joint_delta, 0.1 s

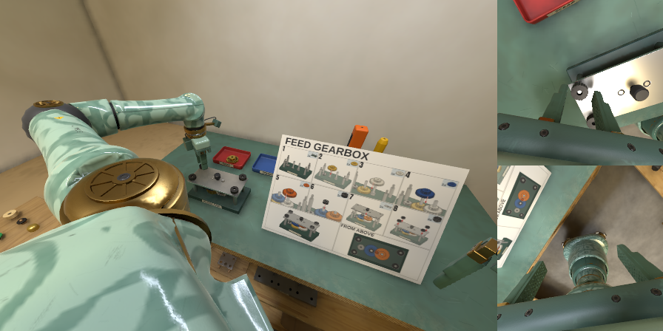R joints 123 18 -96 107 -100 103 -126, 411 -26 249, 0 0 -100, 0 -100 0, 110. L joints 95 119 -94 105 119 -97 -160, 229 625 108, 0 0 -100, 7 -100 0, 38. Torso joints 275. Base. Head 62 39. Camera 133 76 521, 37 69 -63, 88 -47 0

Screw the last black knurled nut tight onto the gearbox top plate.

R500501500501500500500500 L470525568545546451542505 B500500500
